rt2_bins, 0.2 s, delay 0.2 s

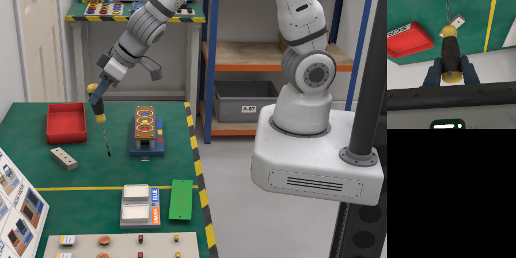R 570 154 195, 57 7 -82, -12 99 0, 32. Base. Camera 135 1241 691, 15 -88 -45, -98 -19 4

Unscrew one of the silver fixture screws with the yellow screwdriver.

0 123 128 125 127 115 104 255 128 128 128
